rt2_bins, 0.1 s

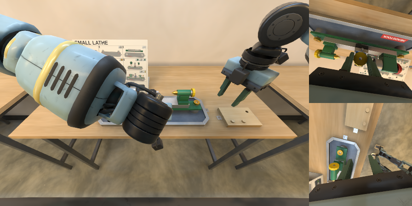R 466 -260 188, 1 2 -100, -89 -45 -1, 47. L 458 6 141, 71 -3 -70, 4 100 0, 38. Base. Head 0 46. Camera 198 0 441, 69 0 -72, 0 -100 0

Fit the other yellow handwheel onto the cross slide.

0 128 128 128 128 128 128 146 129 127 127 129 129 128 253 128 128 128 128 128
